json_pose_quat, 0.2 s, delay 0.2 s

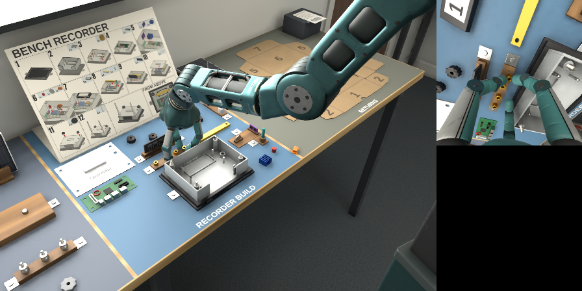R 499 205 826, 1 0 -100, -99 -10 -1, 36, tips 0 -14 153, 13 7 153, -44 25 153. Base. Camera -226 462 1486, 68 -34 -65, -44 -90 1
{"arm": {"position": [0.499, 0.205, 0.826], "rotation": [0.003, -0.742, 0.670, -0.002], "gripper": 0.036, "thumb": [0.000, -0.014, 0.153], "index": [0.013, 0.007, 0.153], "middle": [-0.044, 0.025, 0.153]}, "base": [0.000, 0.000, 0.000]}

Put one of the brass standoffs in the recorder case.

{"arm": {"position": [0.498, 0.205, 0.832], "rotation": [0.002, -0.742, 0.670, -0.002], "gripper": 0.033, "thumb": [0.000, -0.012, 0.153], "index": [0.010, 0.006, 0.152], "middle": [-0.043, 0.026, 0.153]}}
